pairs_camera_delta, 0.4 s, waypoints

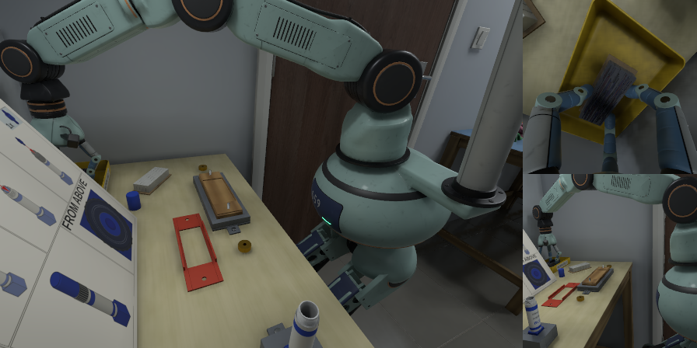R -447 10 583, -6 89 45, -91 13 -39, 50, tips 0 -35 147, 28 16 146, -28 16 146. Base. Camera 337, 7 -89 -45

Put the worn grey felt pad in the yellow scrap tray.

position x=-1 y=+8 z=+4 rotation rx=+0.0 ry=-0.1 rz=+0.1 grip=-15 thumb thumb_x=+0 thumb_y=+6 thumb_z=-1 index index_x=-2 index_y=-4 index_z=-1 middle middle_x=+2 middle_y=-4 middle_z=-1
